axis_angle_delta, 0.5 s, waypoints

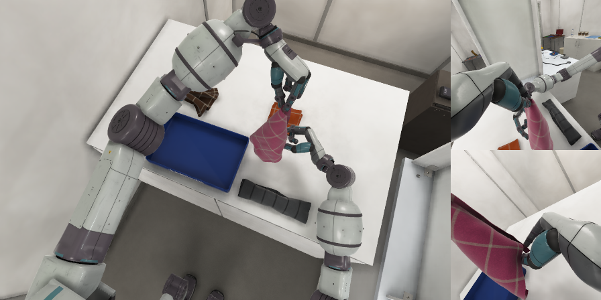R 837 -67 945, -19 94 -29, 98 20 0, 10, tips 22 37 153, 23 79 155, 9 54 93. L 815 -39 1206, -38 -17 -91, 4 98 -20, 0, tips 20 -51 154, 26 -67 156, 9 -56 78. Base. Camera 404 -83 1847, 30 20 -93, 45 -89 -4

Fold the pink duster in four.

right position: 0.0 0.0 0.0; gripper: 0.7; thumb: 0.0 0.3 0.0; index: 0.1 -0.3 0.0; middle: 0.0 0.1 0.0
left position: 0.1 0.0 0.0; thumb: 0.3 -2.0 -0.7; index: 0.2 2.1 -0.8; middle: 0.0 0.0 0.0
base: 0.0 0.0 0.0
